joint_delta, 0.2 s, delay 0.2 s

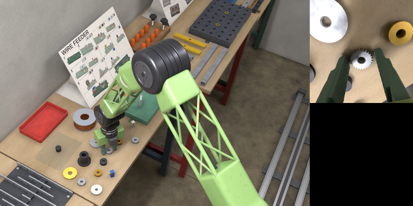R joints -8 52 104 0 25 10, 858 107 6, 0 0 -100, -4 -100 0, 41. Torso joints 717. Base. Camera -18 574 1352, 55 -42 -72, -53 -85 9

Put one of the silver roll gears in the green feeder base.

R500502500500498500476 B500500500
